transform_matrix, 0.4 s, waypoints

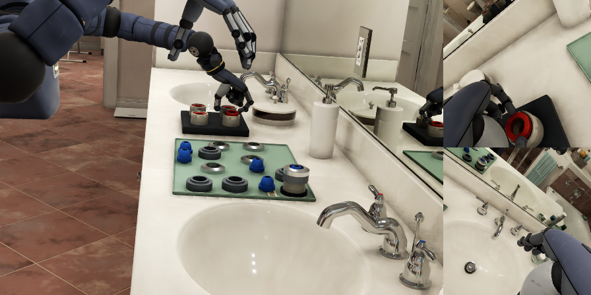R 391 -419 335, 0 0 -100, 98 -20 0, 96, tips 15 -12 123, 21 106 124, 4 106 125, -13 107 122, -28 104 102. L 605 308 55, 0 0 -100, -100 -7 0, 21, tips 17 -22 107, 17 -70 108, 6 -45 63, -10 -42 56, -22 -42 51. Base. Camera 202 -1426 497, 21 93 -29, 98 -19 8
right matrix: 0.197 0.980 -0.004 0.391 0.980 -0.197 0.001 -0.419 0.000 -0.004 -1.000 0.335; gripper: 0.096; thumb: 0.015 -0.012 0.123; index: 0.021 0.106 0.124; middle: 0.004 0.106 0.125; ring: -0.013 0.107 0.122; little: -0.028 0.104 0.102
left matrix: 0.071 -0.997 -0.001 0.605 -0.997 -0.071 0.000 0.308 -0.001 0.001 -1.000 0.055; gripper: 0.021; thumb: 0.017 -0.022 0.107; index: 0.017 -0.070 0.108; middle: 0.006 -0.045 0.063; ring: -0.010 -0.042 0.056; little: -0.022 -0.042 0.051
base: 0.000 0.000 0.000

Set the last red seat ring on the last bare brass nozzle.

right matrix: 0.197 0.980 -0.004 0.391 0.980 -0.197 0.001 -0.420 0.000 -0.004 -1.000 0.335
left matrix: 0.071 -0.997 -0.001 0.605 -0.997 -0.071 0.001 0.308 -0.001 0.001 -1.000 0.051; gripper: 0.005; thumb: 0.016 -0.028 0.104; index: 0.018 -0.062 0.105; middle: 0.006 -0.045 0.062; ring: -0.011 -0.042 0.057
